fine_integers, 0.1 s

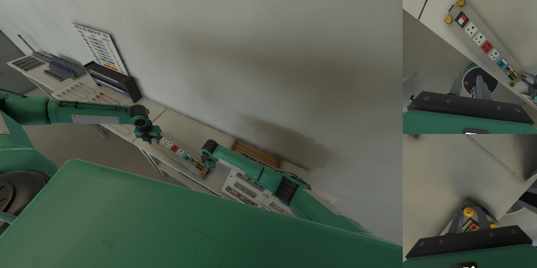R 449 54 55, 0 -1 -100, -89 -45 0, 32. L 428 360 234, 0 -1 -100, 21 -98 0, 32. Base. Head 14 55. Camera 125 20 856, 55 14 -82, 24 -97 0
44884,5426,5520,26655,-16486,83,3220,42769,36016,23436,31197,3265,-78,3224,0,0,0,2457,9616

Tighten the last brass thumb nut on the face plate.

44998,5350,5510,29534,-10395,55,3220,42788,36042,23428,31205,3267,-76,3224,9,10,2,2454,9614
